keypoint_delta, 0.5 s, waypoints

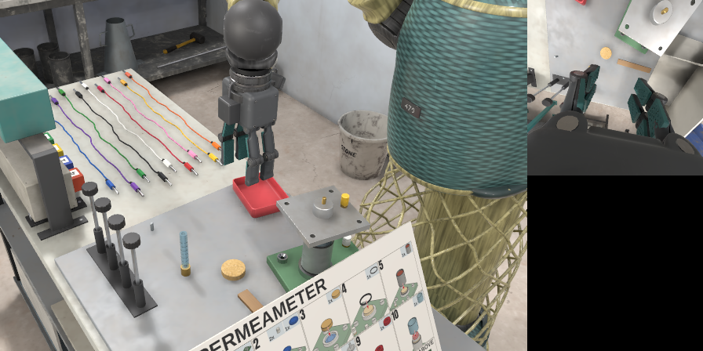R -9 516 743, -2 100 0, 60 1 -80, 60. Base. Camera 840, 2 59 81, 100 -4 0

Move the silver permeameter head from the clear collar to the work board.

R617508530510500506495499496 B500500500
